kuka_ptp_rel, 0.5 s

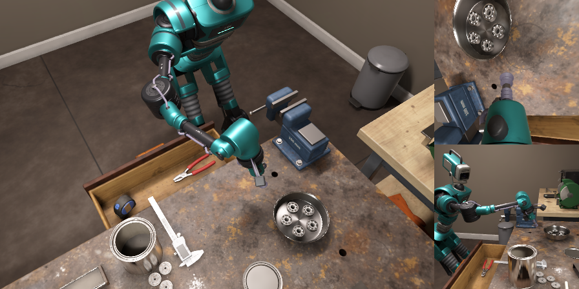R joints 115 38 -72 52 -97 75 20, 656 -237 81, 41 18 -89, -8 -97 -23, 40. Torso joints 362. Camera 961 -589 896, -49 32 -81, 55 84 0

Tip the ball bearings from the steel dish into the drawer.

PTP_REL {A1 6.73, A2 -7.55, A3 -8.22, A4 -5.70, A5 -4.99, A6 -1.58, A7 -1.68}
SET_torso({t1 -1.3})
